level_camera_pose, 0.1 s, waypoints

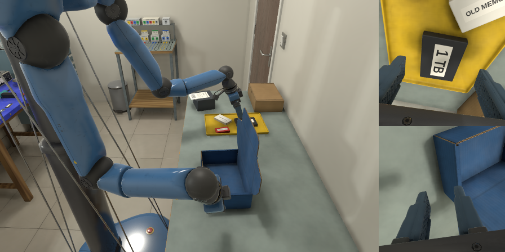R 72 610 505, 26 84 48, -5 -48 87, 34. L 234 656 1127, 34 94 2, -7 0 100, 94. Base. Camera 745, -2 55 83, 100 3 0
R518652376526584548495452587034 L559664532534594502493500600094 B500500500

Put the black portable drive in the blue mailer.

R518652376527584547495453588034 L563668532
